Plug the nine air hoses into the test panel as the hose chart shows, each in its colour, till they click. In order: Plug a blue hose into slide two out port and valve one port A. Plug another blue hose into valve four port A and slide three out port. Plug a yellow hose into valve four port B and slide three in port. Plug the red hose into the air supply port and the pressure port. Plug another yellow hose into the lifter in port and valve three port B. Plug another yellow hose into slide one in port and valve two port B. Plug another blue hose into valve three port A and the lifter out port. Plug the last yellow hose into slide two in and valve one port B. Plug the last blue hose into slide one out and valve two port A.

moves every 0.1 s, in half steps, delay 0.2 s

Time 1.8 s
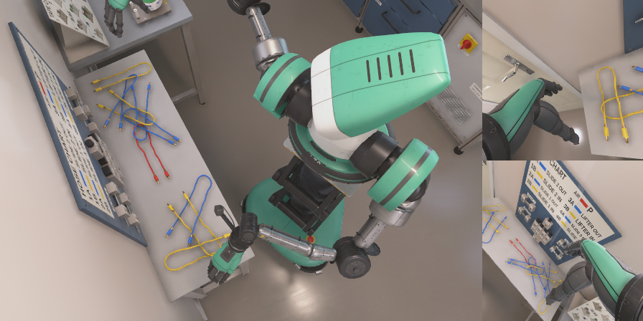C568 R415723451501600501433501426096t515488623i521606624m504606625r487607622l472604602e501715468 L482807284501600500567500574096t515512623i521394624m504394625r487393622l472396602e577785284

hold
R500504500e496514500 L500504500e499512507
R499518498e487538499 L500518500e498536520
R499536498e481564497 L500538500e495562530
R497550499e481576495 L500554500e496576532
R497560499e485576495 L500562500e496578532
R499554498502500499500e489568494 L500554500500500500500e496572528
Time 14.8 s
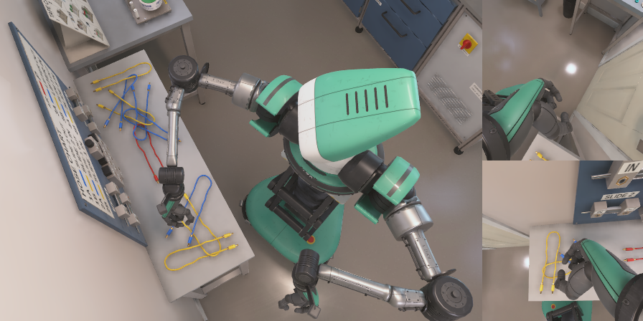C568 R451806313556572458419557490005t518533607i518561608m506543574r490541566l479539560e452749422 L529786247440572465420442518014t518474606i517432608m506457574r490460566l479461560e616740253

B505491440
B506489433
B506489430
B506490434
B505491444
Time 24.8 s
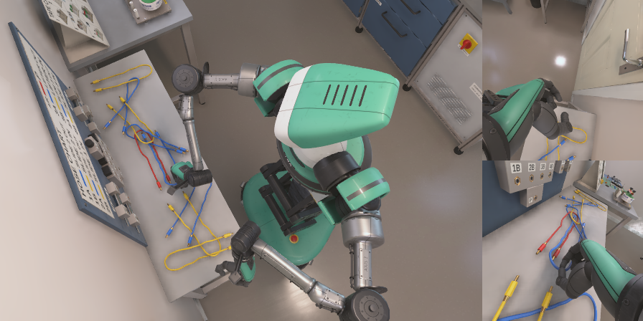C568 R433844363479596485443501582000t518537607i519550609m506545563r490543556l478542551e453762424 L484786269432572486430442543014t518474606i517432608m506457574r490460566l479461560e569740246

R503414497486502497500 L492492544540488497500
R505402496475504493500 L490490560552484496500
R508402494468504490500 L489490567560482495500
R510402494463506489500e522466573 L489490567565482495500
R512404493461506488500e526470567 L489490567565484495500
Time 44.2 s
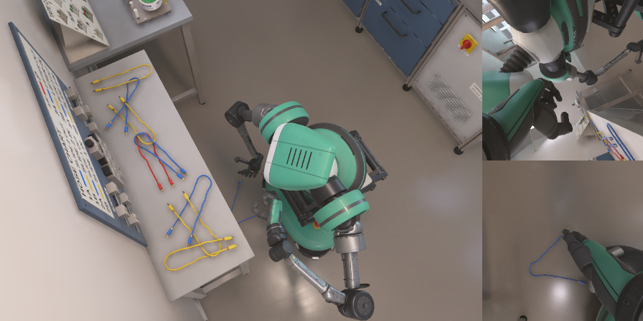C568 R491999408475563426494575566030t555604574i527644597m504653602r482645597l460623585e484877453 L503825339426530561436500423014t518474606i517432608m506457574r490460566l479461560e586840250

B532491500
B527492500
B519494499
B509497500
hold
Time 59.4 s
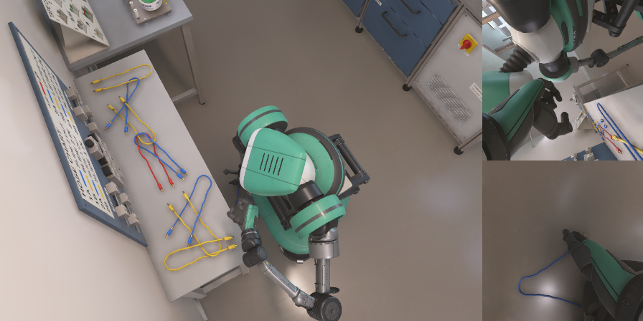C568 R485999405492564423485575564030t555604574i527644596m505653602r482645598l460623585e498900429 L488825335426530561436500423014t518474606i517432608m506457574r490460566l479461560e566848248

hold
R500500500
hold
hold
hold
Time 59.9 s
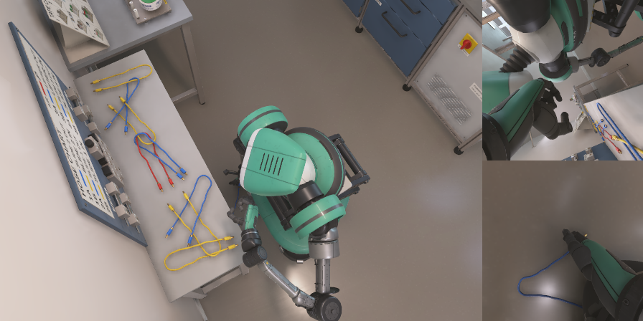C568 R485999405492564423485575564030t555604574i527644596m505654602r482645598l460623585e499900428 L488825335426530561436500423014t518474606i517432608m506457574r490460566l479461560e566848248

hold
hold
Rm499500500
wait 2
Rr500501499
Rm498499500
hold
Rr501500500
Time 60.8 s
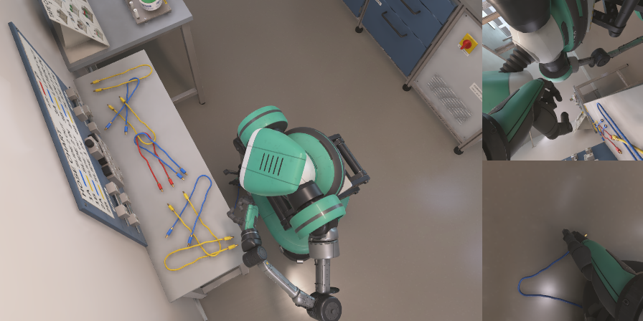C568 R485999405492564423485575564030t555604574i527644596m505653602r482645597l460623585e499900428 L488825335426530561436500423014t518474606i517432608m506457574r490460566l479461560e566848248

Rm499499500
Rm499499501
hold
Rm499500500r502500500
R502498499498500501500m499500501
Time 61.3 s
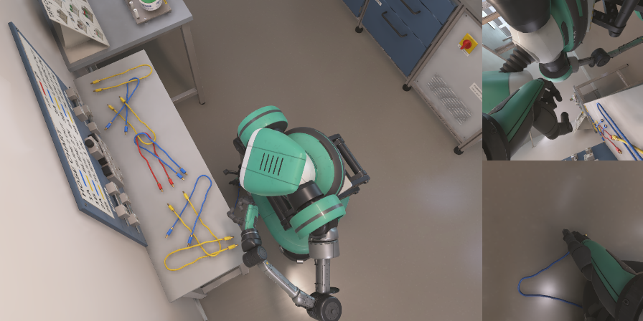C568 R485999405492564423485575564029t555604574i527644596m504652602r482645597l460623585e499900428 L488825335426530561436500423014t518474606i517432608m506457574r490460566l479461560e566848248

R502496499
R501494502
R498490501m499501499
R500488500r502499501
R500486500m500501498r500499500
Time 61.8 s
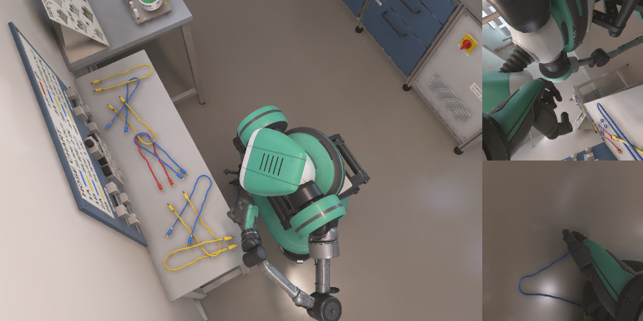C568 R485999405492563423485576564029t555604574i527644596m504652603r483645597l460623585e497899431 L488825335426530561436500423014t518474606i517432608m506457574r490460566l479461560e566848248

R499484498m501501499r499500500
R499480498m501500500
R497478499e483484533
R500478500
R502482499
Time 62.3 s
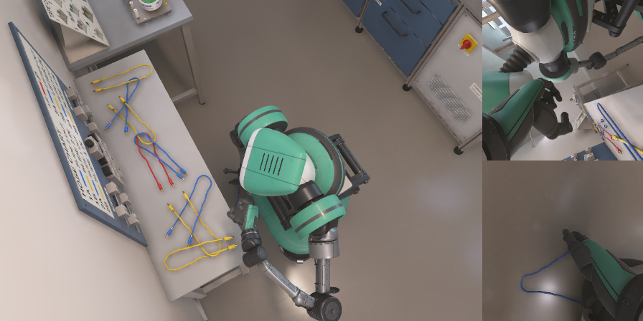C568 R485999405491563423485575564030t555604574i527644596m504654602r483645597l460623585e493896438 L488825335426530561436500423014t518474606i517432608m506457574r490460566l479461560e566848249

hold
hold
hold
R500502500500502500500
R501506502500504500500
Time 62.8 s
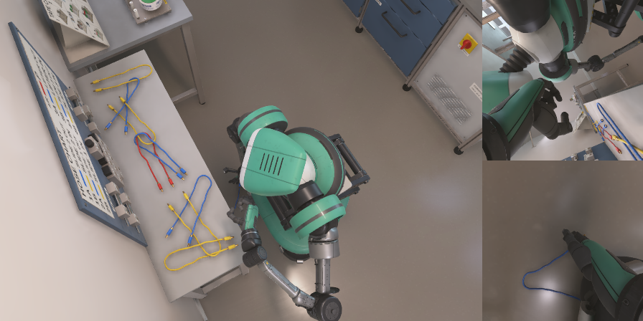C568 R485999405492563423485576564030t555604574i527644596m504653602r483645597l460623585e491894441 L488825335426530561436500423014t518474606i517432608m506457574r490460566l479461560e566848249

R503510501500506500500
R503512501500508500500
R501512497
R500512500
R503512501
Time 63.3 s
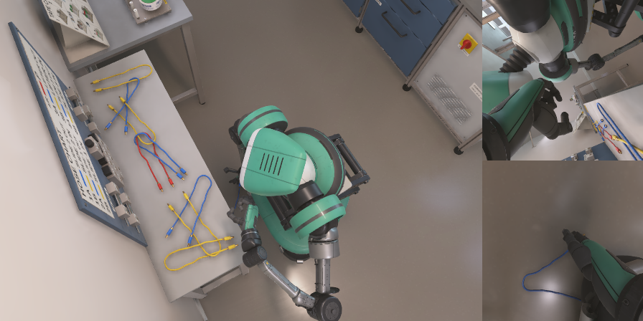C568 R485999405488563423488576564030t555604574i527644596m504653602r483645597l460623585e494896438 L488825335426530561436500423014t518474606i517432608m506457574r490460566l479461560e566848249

R501512502
R500510500
R500508500
R502508499
R500508500
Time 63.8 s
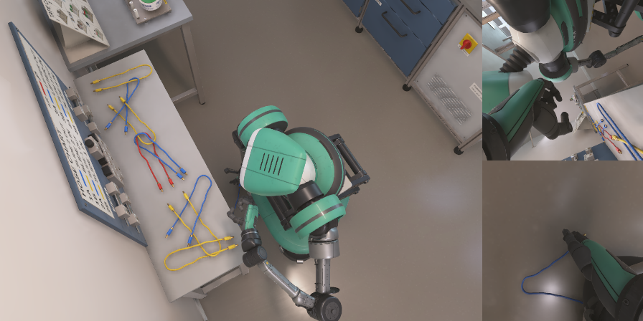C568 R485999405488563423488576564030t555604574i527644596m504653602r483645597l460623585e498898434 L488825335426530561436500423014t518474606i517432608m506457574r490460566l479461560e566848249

R500506500
R498506501
hold
R500504500
hold
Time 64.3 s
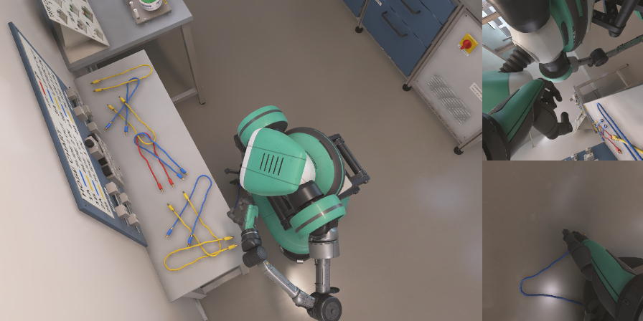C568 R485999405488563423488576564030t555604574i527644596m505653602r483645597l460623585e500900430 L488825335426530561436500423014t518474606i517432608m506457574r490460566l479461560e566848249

hold
R500500500
hold
hold
Rt501500500
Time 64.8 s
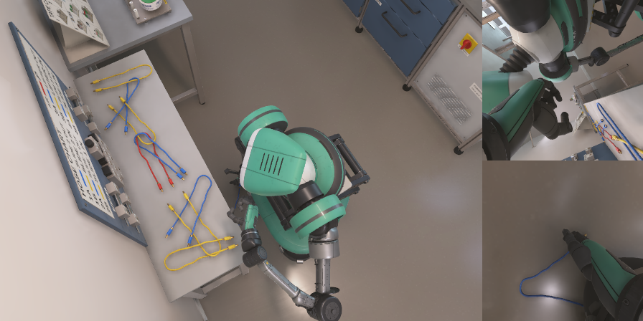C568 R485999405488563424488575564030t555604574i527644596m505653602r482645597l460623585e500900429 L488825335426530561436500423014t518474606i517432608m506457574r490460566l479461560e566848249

Rt516489504i499498502m499499501
Rt530461519i497493506m499494504r501497502l501500500
Rt520427534i496490508m499487506r503496503l503501499
Rt484402538i496492506m499481507r504490506l506502499
Rt440402519i497493505m499483503r504489505l507502498
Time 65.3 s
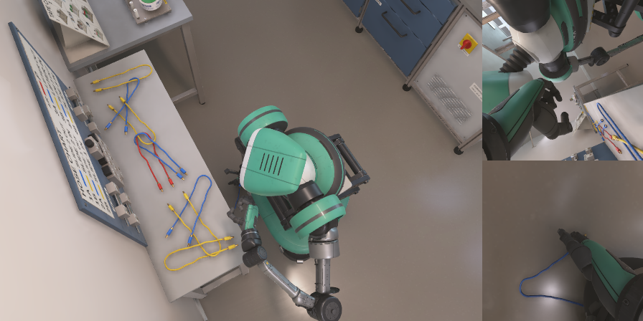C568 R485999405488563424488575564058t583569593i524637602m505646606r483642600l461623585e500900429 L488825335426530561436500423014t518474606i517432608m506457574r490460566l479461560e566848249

Rt439434502m499492499r503492503l506501499
Rt461465491m500498498r502496501
Rt484485491m500500499r501499500
Rt495492493
R500500500t497496495
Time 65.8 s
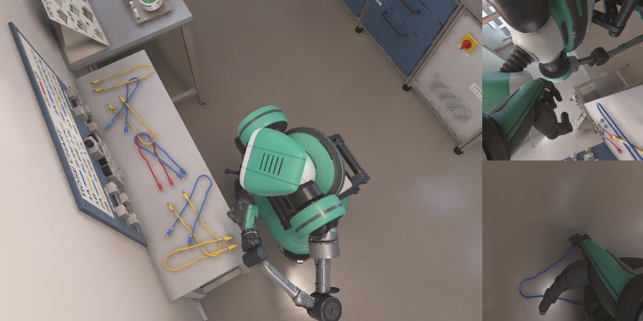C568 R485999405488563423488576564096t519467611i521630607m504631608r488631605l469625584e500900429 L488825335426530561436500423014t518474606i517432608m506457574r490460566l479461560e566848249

hold
R503494501
R502488499
R499480498e489486552
R494474485t499500500e487484553
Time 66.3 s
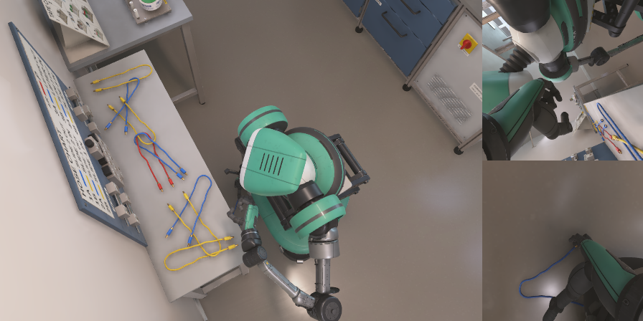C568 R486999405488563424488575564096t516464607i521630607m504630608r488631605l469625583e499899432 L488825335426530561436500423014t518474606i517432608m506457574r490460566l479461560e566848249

R494468474
R494466464
R497470462
R499478466
R499486477
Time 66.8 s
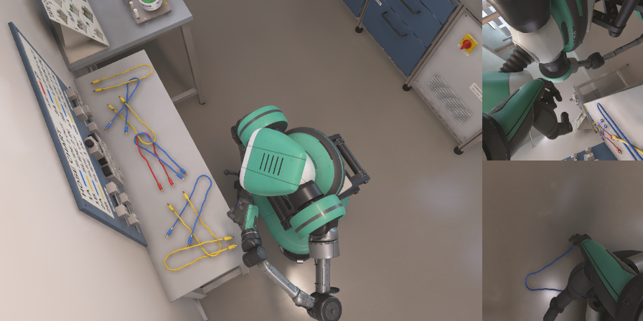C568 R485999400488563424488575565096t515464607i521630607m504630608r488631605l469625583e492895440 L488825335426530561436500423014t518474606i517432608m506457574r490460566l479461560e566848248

hold
hold
hold
Rt501500500
Rt520509506i501502498m500502500
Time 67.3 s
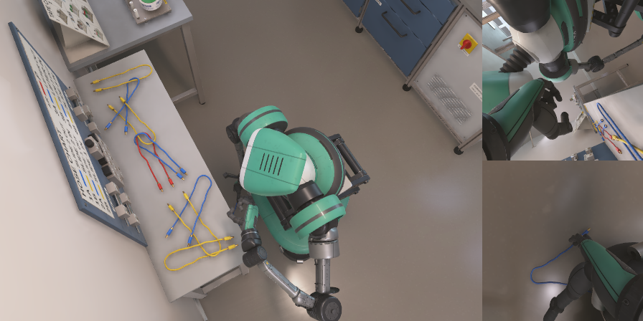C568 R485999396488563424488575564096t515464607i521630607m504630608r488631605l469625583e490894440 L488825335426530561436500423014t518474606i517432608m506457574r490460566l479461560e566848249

Rt550542509i503506496m500507500r499503499l499500500
Rt564576496i505510492m500517497r497508497l497499501
Rt545600474i504508494m500520493r496509496l493498502
Rt501599459i503507494m500511496r496508496l492498502
Rt473569469r498504498l494499501
Rt473533486m500501500
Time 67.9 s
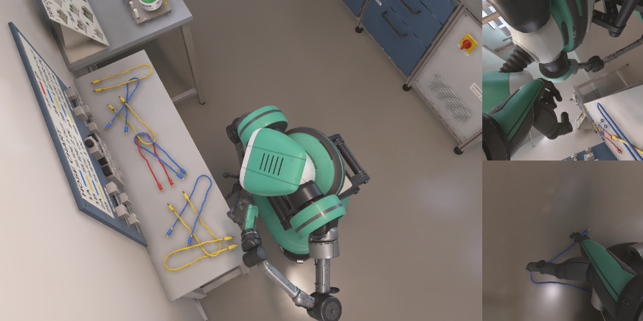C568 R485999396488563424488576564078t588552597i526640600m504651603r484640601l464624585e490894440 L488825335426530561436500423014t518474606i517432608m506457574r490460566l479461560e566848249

Rt487508499r500502499
Rt492503500m501502499r500502498
Rt495502500
hold
hold
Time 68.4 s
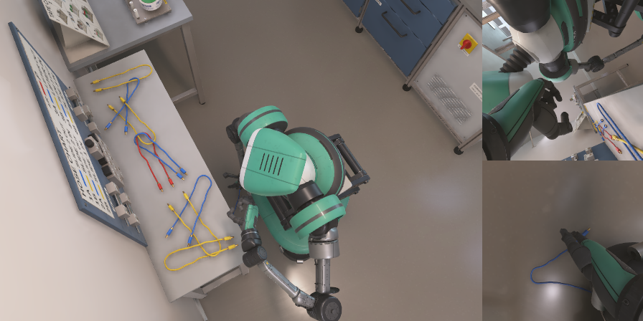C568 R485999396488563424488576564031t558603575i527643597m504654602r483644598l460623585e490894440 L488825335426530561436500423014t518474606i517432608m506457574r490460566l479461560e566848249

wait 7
Rt502499501i501501499
Rt507495503i504502498m500501498r499501499l499500499
Rt509490507i506502497m501502497r497502498l497500499
Rt511487510i506501498m501503496r495503497l493501497
Rt507491506m501503497r495502497l492501497
Rt504494504i502502497
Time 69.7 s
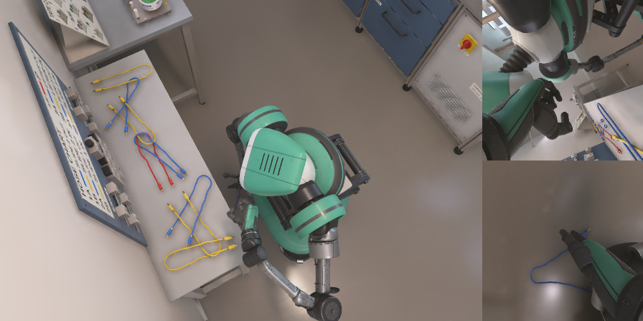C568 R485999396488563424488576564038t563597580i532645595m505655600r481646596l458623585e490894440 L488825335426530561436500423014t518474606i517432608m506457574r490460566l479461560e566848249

Rt503497501
Rt502498501
Rt500498502i500499501m500498502r501500500l500498503
Rt499499501i500500499m500499500r500502498l500499501
Rt497501500i500499501m500499501r500501499l500498502
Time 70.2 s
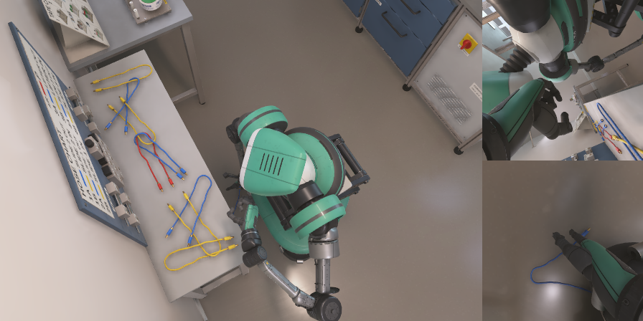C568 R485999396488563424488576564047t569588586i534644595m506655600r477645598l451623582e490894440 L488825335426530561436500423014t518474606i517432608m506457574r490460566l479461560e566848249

Rt496503499i500499501m500499501r500499501l501498503
Rt494504499i500499501m500499501
Rt495504499r500497503
Rt496503499i500501499m500500499r500496504l500499500
Rt506496501i501504495m500505494r500503497l499501498
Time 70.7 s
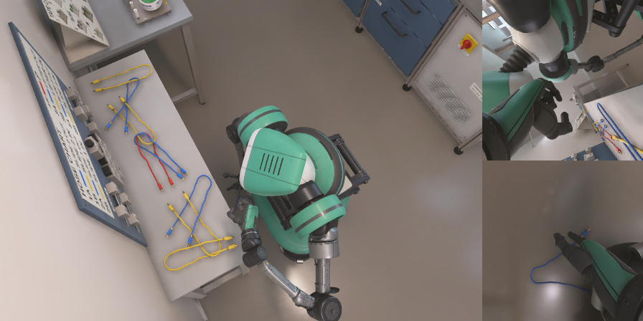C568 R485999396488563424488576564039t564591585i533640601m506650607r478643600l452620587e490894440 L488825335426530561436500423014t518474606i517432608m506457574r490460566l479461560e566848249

hold
hold
Rt502498501
Ri500504495m500504494r499502497l501499502
Ri500500499m500500499r500498502l501497504
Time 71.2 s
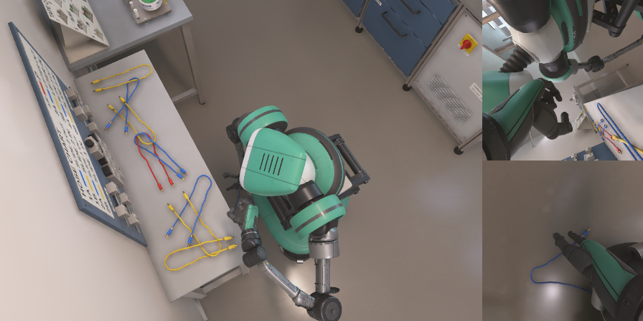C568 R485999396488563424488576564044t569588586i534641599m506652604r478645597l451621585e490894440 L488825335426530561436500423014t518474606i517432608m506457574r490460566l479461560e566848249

hold
hold
Ri500501499m500501499r500501499
Ri500501498m500501498r500501499
Ri500501499m500501499r500500499
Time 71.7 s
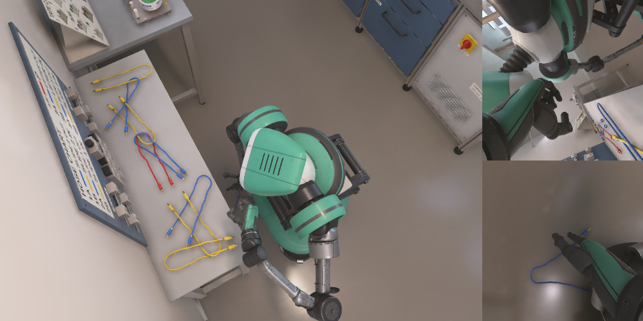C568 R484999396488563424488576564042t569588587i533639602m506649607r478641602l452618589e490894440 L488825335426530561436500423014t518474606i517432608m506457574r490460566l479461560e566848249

Ri500504495m500504495r500503496l500501499
Rt498501499i500502497m500502497r500499500l500499501
Rt496503499i500499501m500498501r501493506l501497503
Rt495504499i500497503m500496503r501491509l501496504
Rt495504498r501490509l501496503
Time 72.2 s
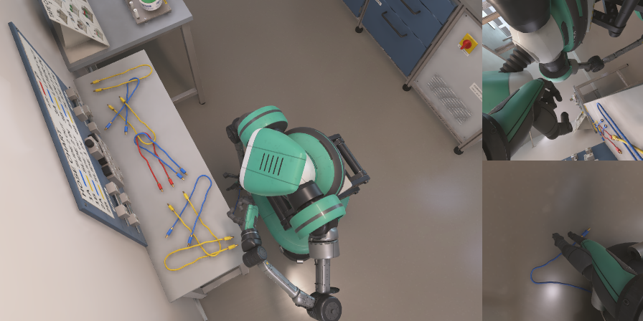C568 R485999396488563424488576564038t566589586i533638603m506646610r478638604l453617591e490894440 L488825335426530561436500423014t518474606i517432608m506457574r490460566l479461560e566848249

Rt503498501i500502497m500505495r499505496l499502497
hold
hold
hold
hold
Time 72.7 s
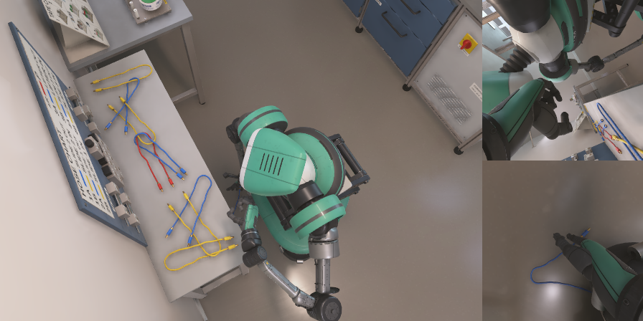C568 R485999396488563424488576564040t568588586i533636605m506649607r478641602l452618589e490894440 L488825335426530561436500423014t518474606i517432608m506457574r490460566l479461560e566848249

Rm500501498r500499501l501496505
Ri500498501m500495504r501493506l502494506
Ri499495504m500492506r502489509
Ri499495504m500494505r501495504l501496503
Ri500496502m500495503r501495504l501497503
Ri501508492m500508492r500499501l500499501
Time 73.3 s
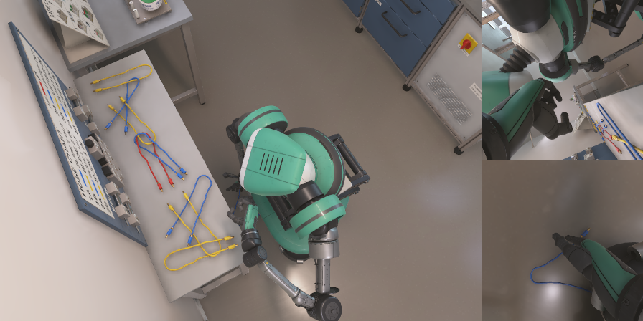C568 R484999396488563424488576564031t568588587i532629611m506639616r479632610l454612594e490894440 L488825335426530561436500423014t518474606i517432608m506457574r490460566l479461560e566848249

Rt498501499i501506494m500506494r500495503l501497502
Ri500502498m500501498r501492505l501495503
Rt497502499i500496502m500495503r501489507l502493504
Rt495503499i500497501m500496501r502488507l502493505
Rt495504498i500501498r501489505l502493504
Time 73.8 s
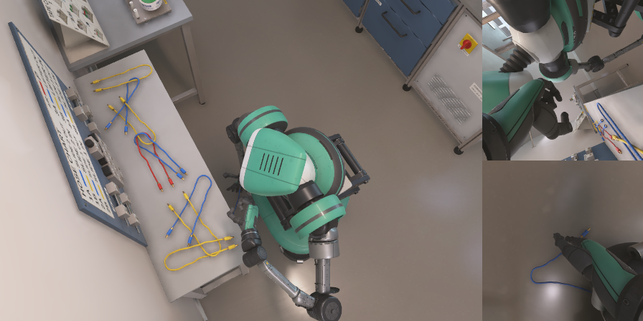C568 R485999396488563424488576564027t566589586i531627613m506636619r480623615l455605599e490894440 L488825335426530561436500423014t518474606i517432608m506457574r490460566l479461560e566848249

Rt496503499i500501498m500499499r501492503l502494503
Rt506496502i500502498m500503497r498514492l498508495
Rm500503498
hold
hold
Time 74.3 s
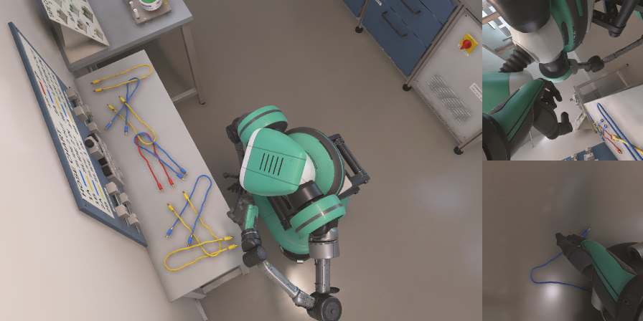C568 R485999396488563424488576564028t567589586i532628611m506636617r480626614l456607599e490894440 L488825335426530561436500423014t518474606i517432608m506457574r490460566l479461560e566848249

hold
Ri499493504m500491505r501493504l501495502
Ri499490506m500488507r501490506l501493504
Ri499489506m500487507r501489506l502492504
Ri499489505m500487506r501489505l502490505
Ri498490504m500487505r502489504l502491504
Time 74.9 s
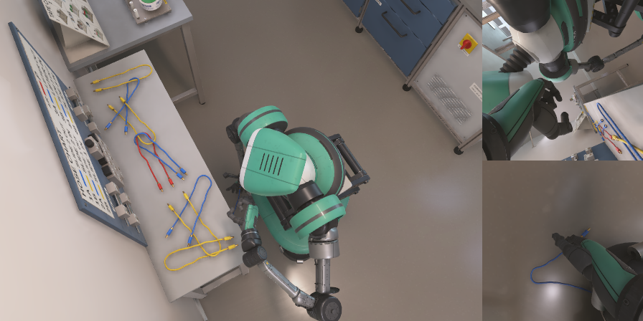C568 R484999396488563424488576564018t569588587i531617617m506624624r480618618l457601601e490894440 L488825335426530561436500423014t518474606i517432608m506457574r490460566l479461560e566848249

Ri498490503m500487504r502489504l502490503
Ri498489503m500488503r502488503l503491502
Ri499489502m500488502r501488503l503491502
Ri499488502m500487502r501488502l503490502
Ri499489501m500487501r501488501l503490501
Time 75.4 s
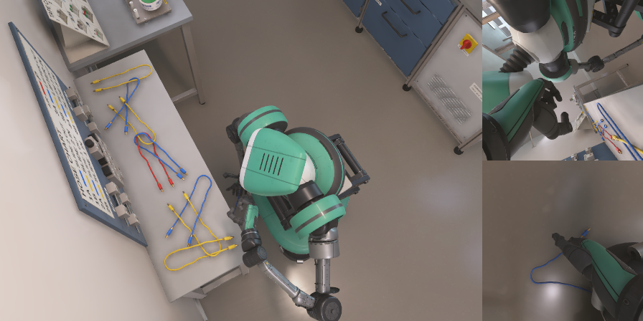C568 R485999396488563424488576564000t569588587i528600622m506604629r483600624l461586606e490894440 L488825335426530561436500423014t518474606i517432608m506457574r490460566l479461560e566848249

Ri498488501m500487501r501489501l502490501
Ri498488500m500488500r501488500l502491500
Ri498489500m500488499r502488499l502491499
Ri499489499m500489498r502489499l502491499
Ri499489498m500488498r502488498l502491498
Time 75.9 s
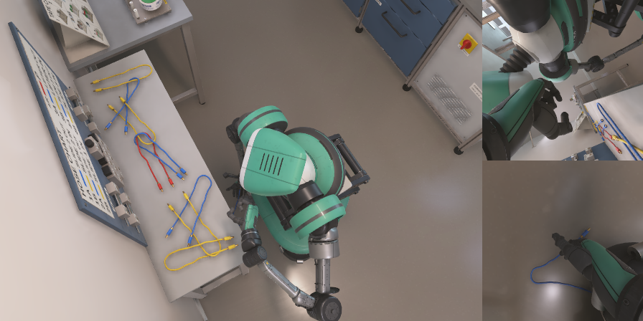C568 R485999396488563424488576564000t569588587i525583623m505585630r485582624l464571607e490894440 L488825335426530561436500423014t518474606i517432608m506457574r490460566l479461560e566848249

Ri499490498m500488497r501488498l503491498
Ri499490497m500488497r501489497l504492497
Ri498490497m500489496r501489496l503491497
Ri499490496m500492497r501490496l502492497
Ri500499500m500499500r500499500l500499500
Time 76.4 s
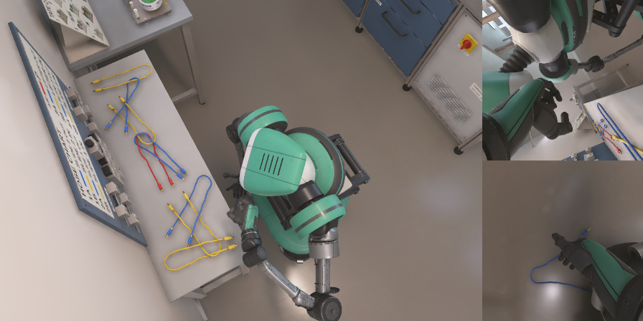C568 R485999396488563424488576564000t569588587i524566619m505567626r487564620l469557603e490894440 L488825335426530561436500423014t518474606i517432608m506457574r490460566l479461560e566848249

Rt499501500i500498499m500497499r500497499l500498499
Ri499497499m500496499r500497499l500498499
Rm500496498
Rt499501499
Rr500499499l500499500
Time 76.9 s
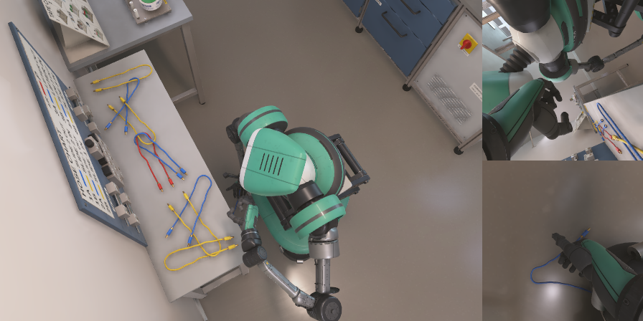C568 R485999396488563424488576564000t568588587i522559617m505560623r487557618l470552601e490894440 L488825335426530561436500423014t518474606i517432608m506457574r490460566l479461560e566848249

hold
Rt499501500m500501500
Rt498501500
Rt499500500i500501500r500501500
Rt501499500
Rt500500499r500501501l500501500
hold
Rt499500500
Rm500501501
Rt501499501
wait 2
Rt501500500
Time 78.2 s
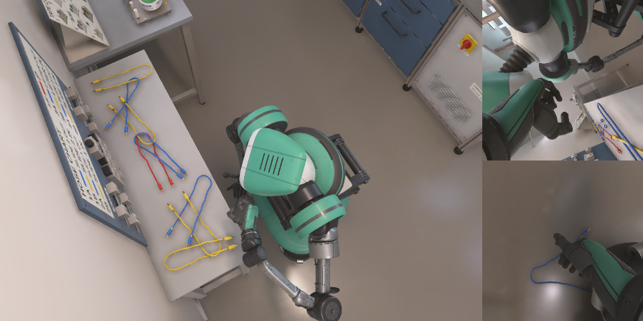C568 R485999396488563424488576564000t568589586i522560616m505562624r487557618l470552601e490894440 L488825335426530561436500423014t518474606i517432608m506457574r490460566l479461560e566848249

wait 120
R501504513502504499500
R501508528506506498500t500499500i502510504m500511504r499510504l498508503
R501514539507510497500t501499500i504527507m500535507r497528507l494522506
R498520542509510496500i506544503m500545504r495546504l490536504
R502524540509510496500i505539498m500542498r495541499l491532499
R502524536507510497500t501500500i503525495m500526495r497527495l494520497
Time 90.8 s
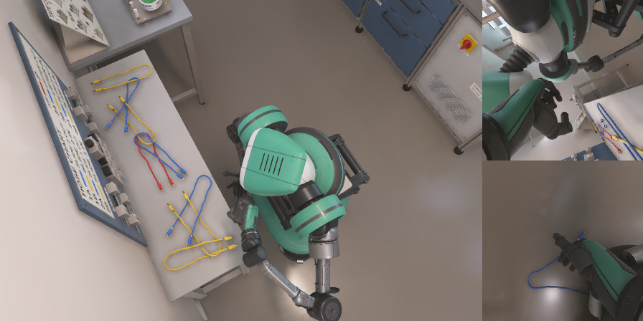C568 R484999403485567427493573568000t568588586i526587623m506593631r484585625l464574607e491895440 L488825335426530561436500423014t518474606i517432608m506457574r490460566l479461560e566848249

R502516521l497509497
R499506509502502499500i501504499
R500500500
hold
hold
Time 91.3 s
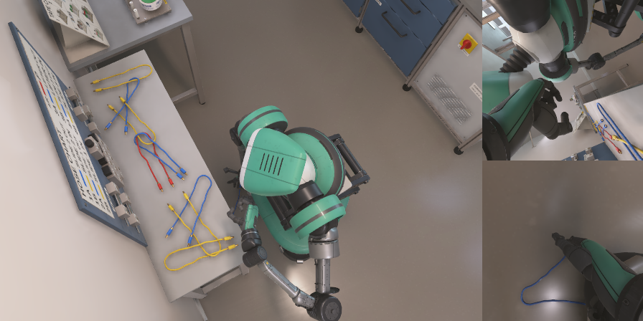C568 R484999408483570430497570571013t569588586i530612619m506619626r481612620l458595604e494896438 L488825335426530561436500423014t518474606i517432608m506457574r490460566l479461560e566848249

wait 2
Rt499500500i500502499
Rt497504497i499510495m500507497r500503499
Rt494509492i498519489m499517491r500512495l500506498
Rt492512491i497524484m499528482r501520488l501513494
Rt494510492i498521483m499520486r501524483l502520488
Rt492507496m499515486r501516488l502520485
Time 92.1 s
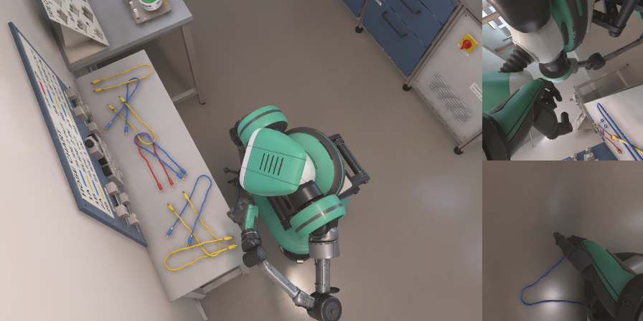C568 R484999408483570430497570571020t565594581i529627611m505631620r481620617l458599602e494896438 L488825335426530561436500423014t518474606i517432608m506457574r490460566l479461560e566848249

Rt493504498m500507492r501510491
Rm500506494r500506494l501507493
Rt498501499
Rr500503497 B498503500
B493510500
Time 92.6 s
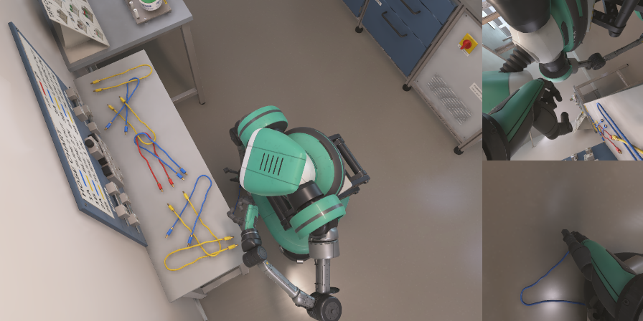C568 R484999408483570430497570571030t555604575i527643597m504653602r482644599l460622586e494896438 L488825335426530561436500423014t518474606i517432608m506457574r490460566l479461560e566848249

B489516500
B489516500
hold
hold
hold
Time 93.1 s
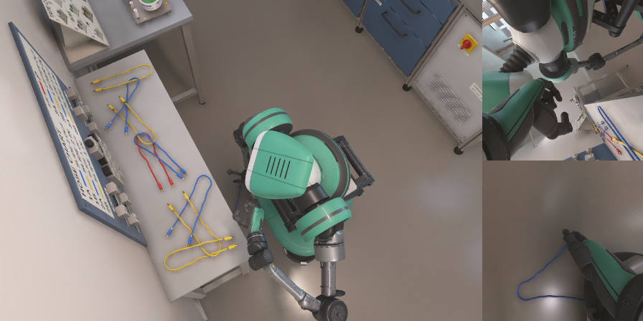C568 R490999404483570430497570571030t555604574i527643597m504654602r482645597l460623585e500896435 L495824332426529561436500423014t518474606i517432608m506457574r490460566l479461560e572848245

hold
hold
hold
hold
R490494491499506503500
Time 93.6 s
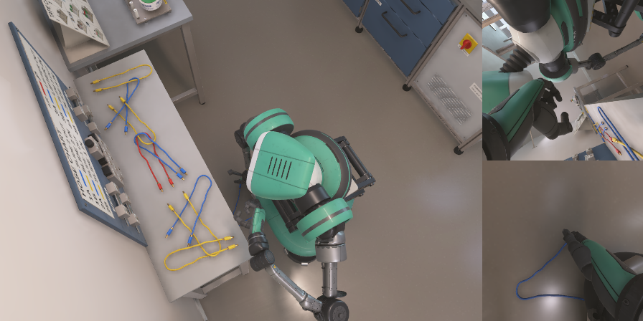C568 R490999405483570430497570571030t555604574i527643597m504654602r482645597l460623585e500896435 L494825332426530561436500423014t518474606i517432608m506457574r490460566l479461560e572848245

R479486481497512508500
R470482474496516510500
R471482471496518510500
R467482468496520510500
R468482470496518510500
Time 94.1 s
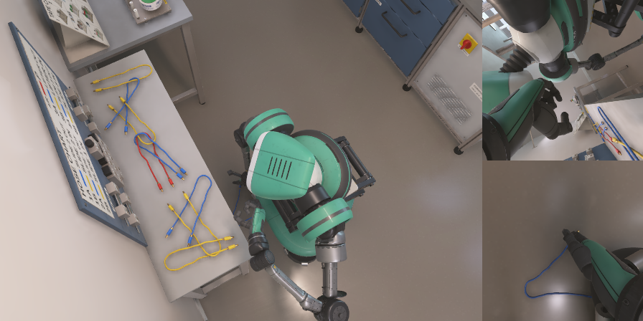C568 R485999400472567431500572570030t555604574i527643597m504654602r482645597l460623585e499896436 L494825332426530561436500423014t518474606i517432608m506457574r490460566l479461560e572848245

R475484476495514509500
R482488483497510508500
R492494490
R496498495499504503500
R497500499500502500500
